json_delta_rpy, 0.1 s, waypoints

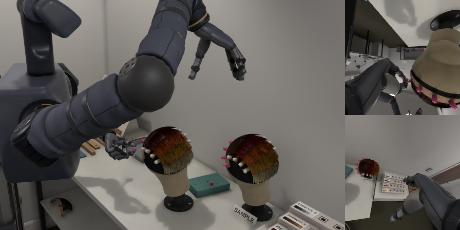R 487 -148 618, 0 0 -100, 100 0 0, 96, tips 15 -12 123, 21 106 124, 4 106 125, -13 107 122, -28 104 102. L 316 225 240, 65 -66 37, 26 65 71, 0, tips 15 -36 124, 16 -58 126, 6 -45 63, -10 -43 55, -22 -42 51. Base. Camera 189 -1001 849, 20 91 -36, 98 -21 3

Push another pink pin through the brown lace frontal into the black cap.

{"right": {"position": {"x": 0.0, "y": -0.1, "z": 0.1}}, "left": {"position": {"x": 9.3, "y": -1.1, "z": -0.6}, "rotation": {"roll": 0.0, "pitch": -0.3, "yaw": -0.5}, "thumb": {"thumb_x": 2.4, "thumb_y": -25.1, "thumb_z": -10.5}, "index": {"index_x": 5.0, "index_y": 26.5, "index_z": -12.5}, "middle": {"middle_x": 0.0, "middle_y": 0.0, "middle_z": -0.2}, "ring": {"ring_x": 0.0, "ring_y": 0.0, "ring_z": 1.0}, "little": {"little_x": 0.4, "little_y": 0.0, "little_z": 0.0}}}
